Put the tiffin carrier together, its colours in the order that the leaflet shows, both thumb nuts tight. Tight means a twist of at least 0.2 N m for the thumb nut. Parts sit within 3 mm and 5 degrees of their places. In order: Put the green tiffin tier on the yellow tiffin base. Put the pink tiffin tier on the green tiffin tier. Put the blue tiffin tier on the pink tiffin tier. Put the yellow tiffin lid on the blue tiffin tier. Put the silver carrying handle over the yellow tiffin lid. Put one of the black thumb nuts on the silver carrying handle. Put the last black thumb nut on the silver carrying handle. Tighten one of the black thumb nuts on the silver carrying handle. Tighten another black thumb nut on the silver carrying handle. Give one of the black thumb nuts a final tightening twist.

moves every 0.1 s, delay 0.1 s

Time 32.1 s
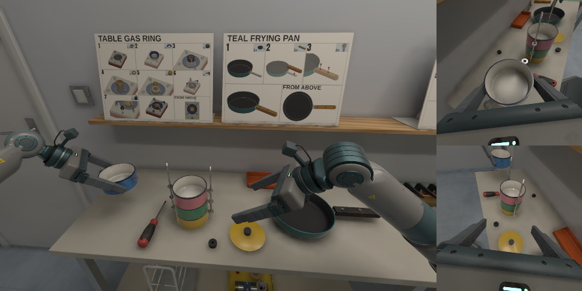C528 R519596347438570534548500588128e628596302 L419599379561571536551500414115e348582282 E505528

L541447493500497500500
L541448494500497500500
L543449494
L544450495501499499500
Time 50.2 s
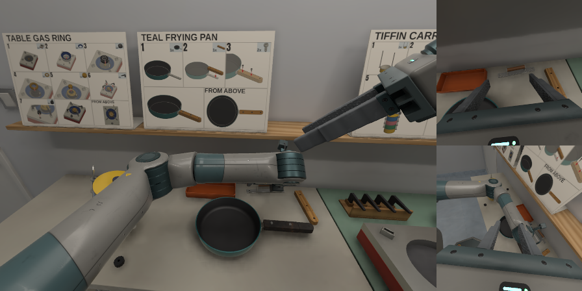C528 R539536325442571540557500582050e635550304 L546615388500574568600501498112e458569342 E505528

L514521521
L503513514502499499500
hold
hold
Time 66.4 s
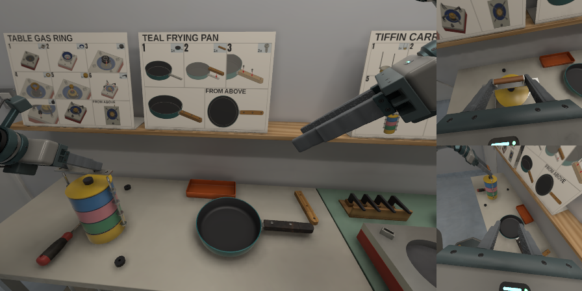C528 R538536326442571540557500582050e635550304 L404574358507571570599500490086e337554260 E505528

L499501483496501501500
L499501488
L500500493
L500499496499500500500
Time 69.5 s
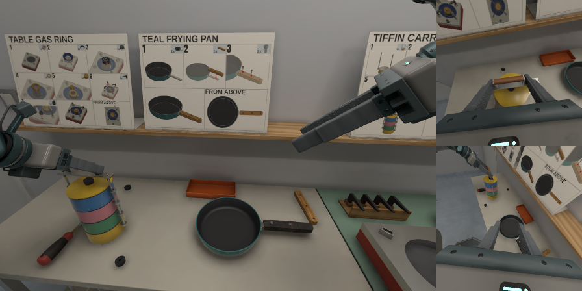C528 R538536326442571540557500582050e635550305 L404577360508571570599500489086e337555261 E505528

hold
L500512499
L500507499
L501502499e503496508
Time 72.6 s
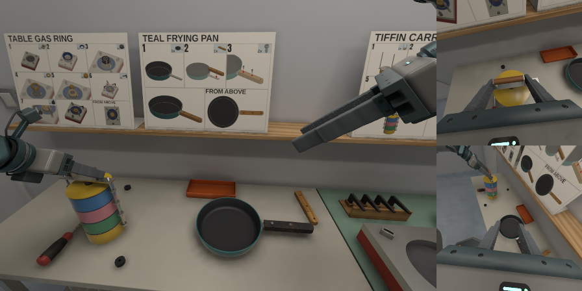C528 R538536326442571540557500582050e635550304 L404581359508573567599501488086e337555260 E505528

hold
R501499499500500500497
L501501499500500500500
R498502499 L501499497
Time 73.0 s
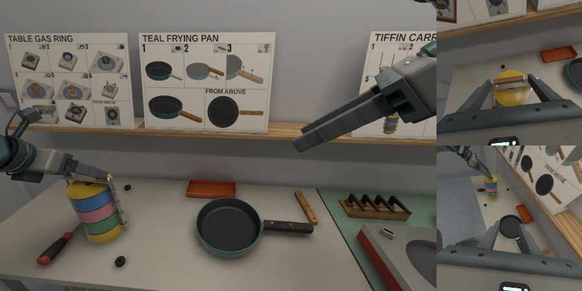C528 R538536326442571540557500582052e635550304 L404581359508574567599501488105e337555260 E505528

R486515497498497497500 L500490489
R472530495497493494500 L497478480
R461542494496490491500 L489465476
R456546494496489491500 L479460480501499499500
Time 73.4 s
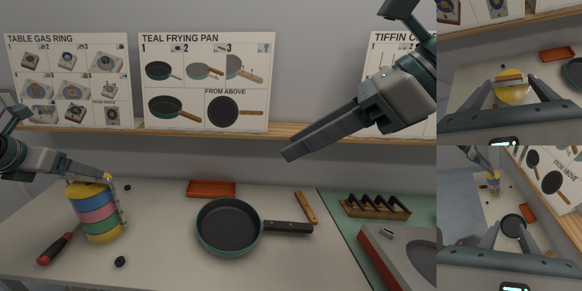C528 R532543325443574535552500585052e632551307 L404577355508574567599501488105e337555258 E505528

R454547495496490491500 L466461495
R454548495496490492500 L455465512502498499500
R454547496497491493500 L450470522502499499500
R454547497497491494500 L452473524503500500500
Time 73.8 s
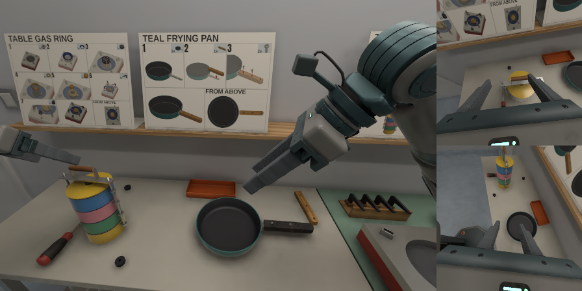C528 R514562324449583523540499592052e615557320 L389563356508572569599499490105e336554252 E505528

R454546498498492496500 L461478519
R454545498499493497500 L471483513
R453544499500495499500 L484490507501500501500
R452543500501496501500
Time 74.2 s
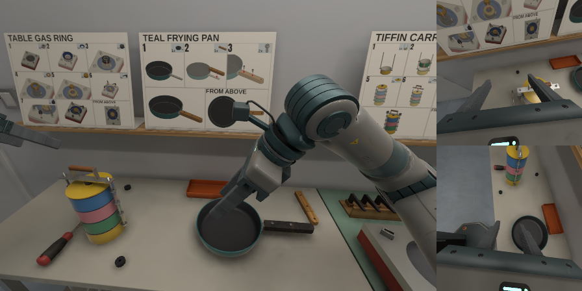C528 R497579323451586517531499595052e600566327 L377557361508571570599499489105e336554252 E505528

R451543501502497504500
R450542500502497506500
R450542500503498508500
R449541500503498509500
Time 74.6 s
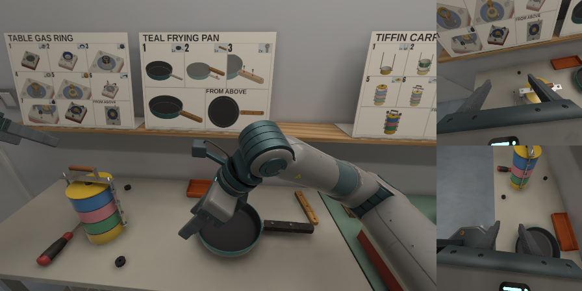C528 R481592324447583516528499596052e590576329 L377556361508571570599500489105e336554252 E505528

R449541500503499511500
R449541500503499512500
R449541500503499513500
R449540500504499513500
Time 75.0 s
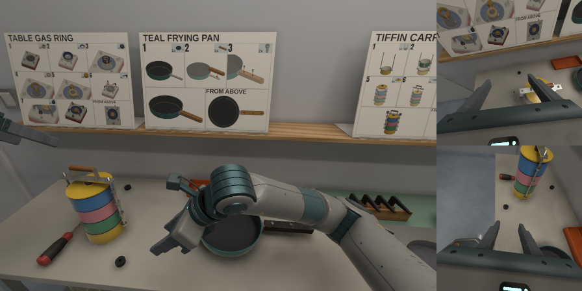C528 R463608324437576517526500596052e580593327 L377556361508571570599500489105e336554252 E505528

R451539501503499512500
R454536501503500510500
R463530503502500507500
R473522504
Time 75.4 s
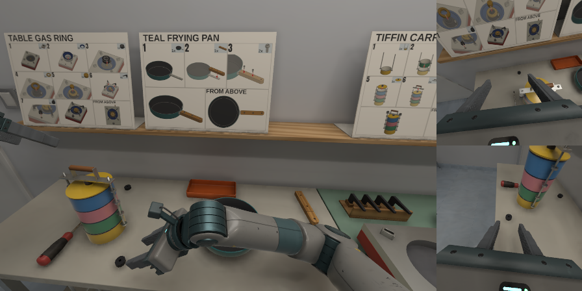C528 R445622324428567519525500597052e572611320 L377556361508571570599500489105e336554252 E505528

R486513504
hold
hold
hold
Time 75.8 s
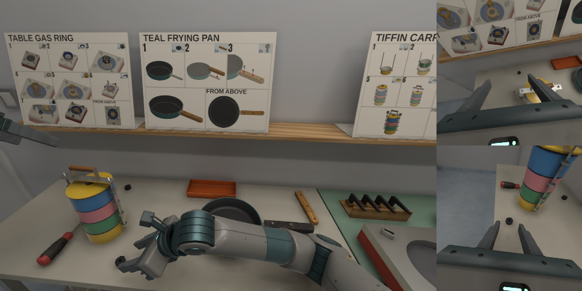C528 R440626325426565519525500597052e567616318 L377556362508571570599500489105e336554252 E505528

hold
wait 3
R503499499500500501500
hold
hold
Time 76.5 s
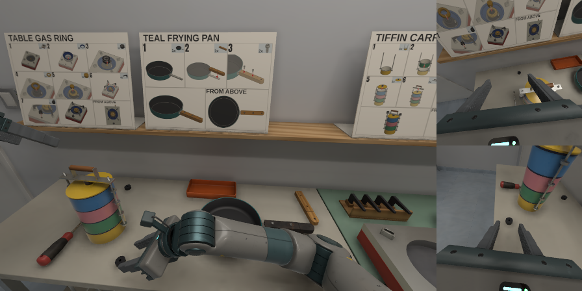C528 R440626325426564519525500597052e568617317 L377556362508571570599500489105e336554252 E505528

hold
hold
Re501492505
Re505482511
Re508472516
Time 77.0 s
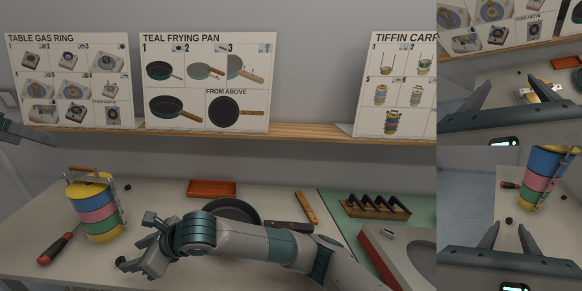C528 R440626325426564519525500597052e568616317 L377556361508571570599500489105e336554252 E505528

Re508468517
Re506471514
hold
hold
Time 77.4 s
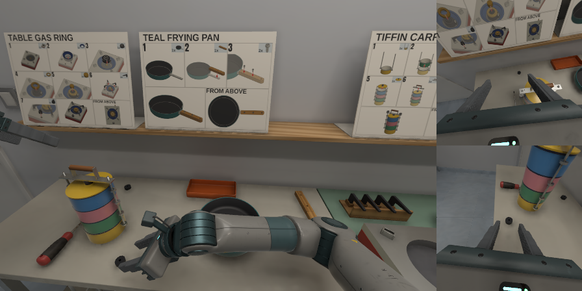C528 R440626325426564519525500597052e572605323 L377556361508571570599500489105e336554252 E505528

R501499499
hold
hold
R491507502
R482515504
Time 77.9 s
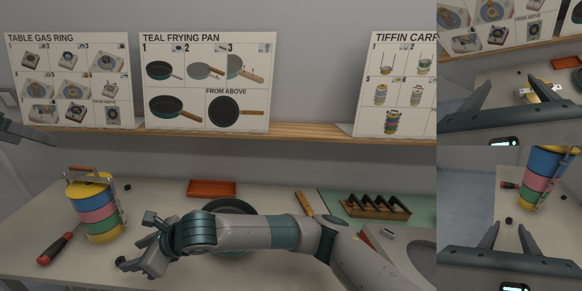C528 R440627326426564519525500597052e571605323 L377556361508571570599500489105e336554252 E505528

R474521505
R474522506
R477519505e479507497
R483515504
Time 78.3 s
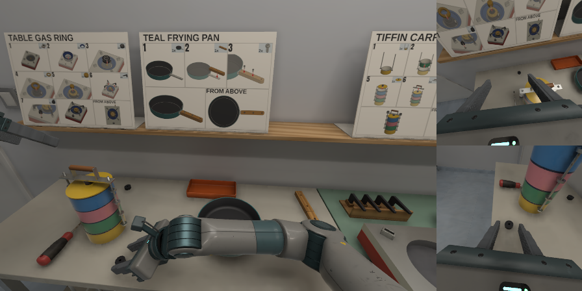C528 R431635328426564519525500597052e564609322 L377556361508571570599500489105e337554252 E505528

R489509502
R495504501
R498501500
hold
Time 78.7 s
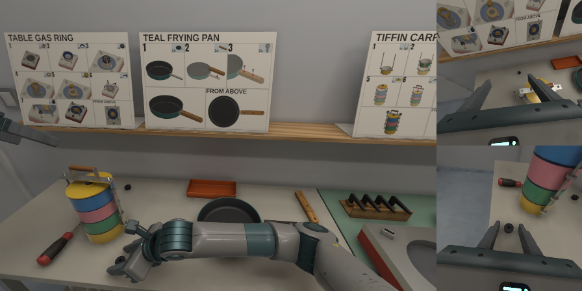C528 R428637329426564519525500597052e561609322 L377556361508571570599500489105e336554252 E505528

hold
hold
R501499499500500500460
R501499499500500500460
R501499499500500500460
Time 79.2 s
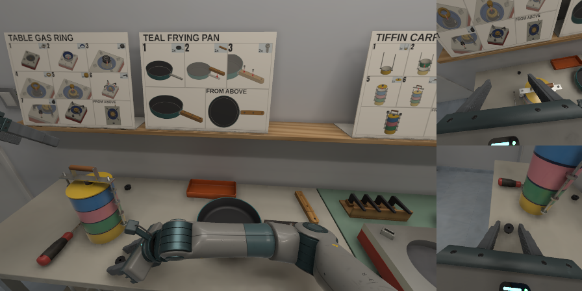C528 R427637329426564519525500597026e561610321 L377556361508571570599500489105e336554252 E505528

R501499499500500500474
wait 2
R501491499
R500477499
R499461499501499500500
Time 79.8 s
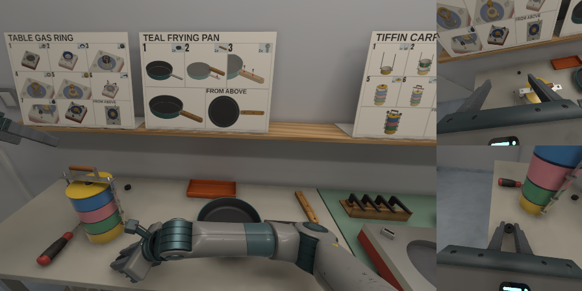C528 R428636329426564519525500597026e561609322 L377556361508571570599500489105e336554252 E505528

R497449498500497500500
R496442499500496500500
R495438499500495500500e490454518
R494437501500494500500e491450517
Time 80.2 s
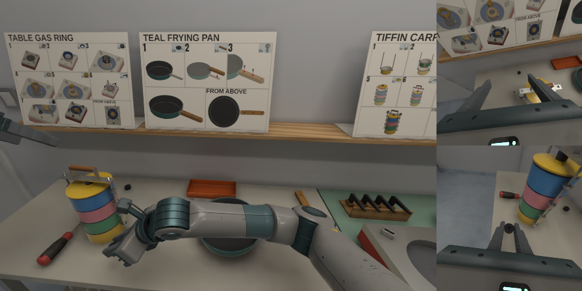C528 R426616329425564516521500598026e558596328 L377556361508571570599500489105e336554252 E505528

R494437503500494500500e490452514
R494438506500494500500e490455511
R494438509500494500500
R494441516500495501500
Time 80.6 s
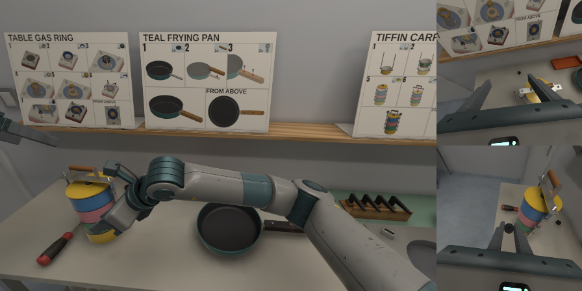C528 R424594331425565511514500599026e554579332 L377556361508571570599500489105e336554252 E505528

R495444524
R495451533
R496457541
R497469544
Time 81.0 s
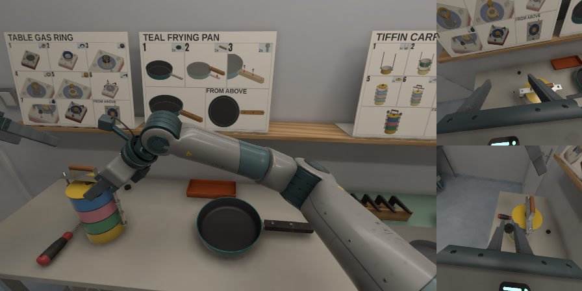C528 R422578340424564508511501599026e552569333 L377556361508571570599500489105e336554252 E505528

R499481541501501500500
R499495530501502500500
R500507517
R501512506
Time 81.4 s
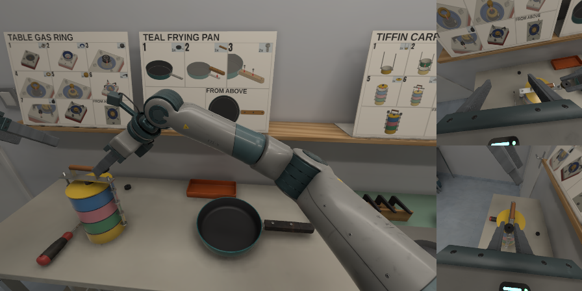C528 R421572353424565509512500599026e549562333 L377556361508571570599500489105e337554252 E505528

R502510501
R502504499
hold
hold
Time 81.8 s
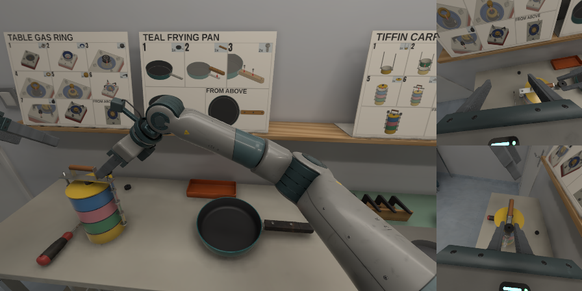C528 R421576354424565510513500599026e549565333 L377556361508571570599500489105e336554252 E505528

hold
R500501499
R500503499
R501505499
R501504498500500501500
R501504499
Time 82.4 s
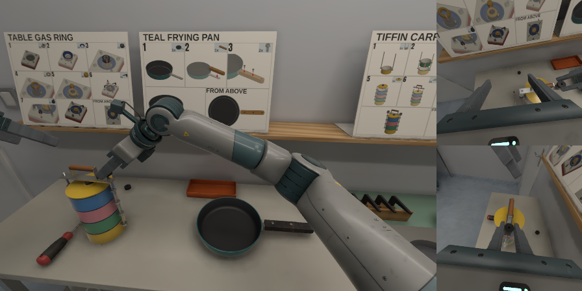C528 R420577354424565510513500599026e549566333 L377556361508571570599500489105e337554252 E505528

R501504498
R501504499
R501503498
R501502499
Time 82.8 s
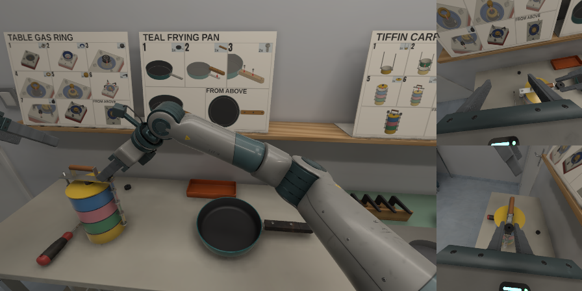C528 R420579354424564510513500599026e550568333 L377556361508571570599500489105e337554252 E505528

hold
hold
R501500499500500500515 L501498499500500500460
R501500499500500500510 L501499499500500500460
L501499499500500500460
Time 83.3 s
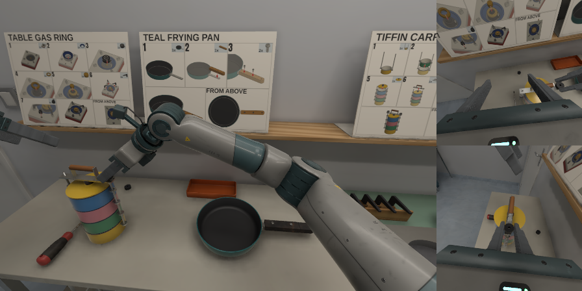C528 R421579354424564510513500599040e550568333 L377556361508571570599500489081e337554252 E505528

L501499498501500500486
R501498498 L501498498
hold
R507493497 L500507505499502500500
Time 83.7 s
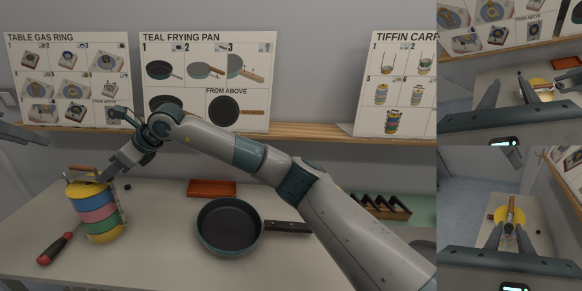C528 R420580354424564509513500599036e550568333 L377556361508570570599500489052e336554251 E505528

R519484497 L497522517498505500500
R531471496 L493537528497508501500
R539459495 L491545533496510501500
R541452493 L489548534496511501500
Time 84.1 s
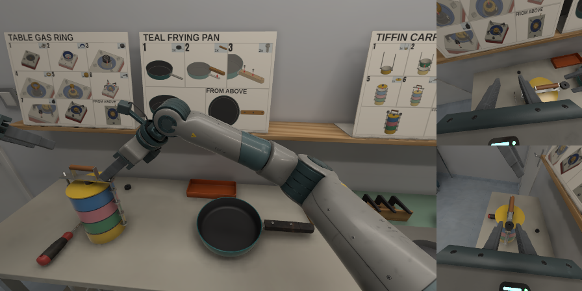C528 R426575354424564510513500599036e554566334 L376563366511572568599500484052e337554253 E505528

R540450493 L488550533497511501500
R535454494 L486551532498511501500
R528462495 L486552531498512501500e505504520
R518475496 L484553528499514501500e505504520
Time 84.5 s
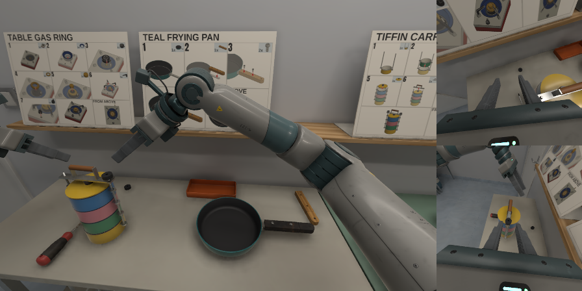C528 R440557352424564510513500599036e566554334 L371583380521576562595499469052e338556260 E505528

R510487498e504493499 L484554524501515501500e505505519
R504496498500499500500e499502500 L492554519503517499500
L508552517506518498500
L527547516507518496500
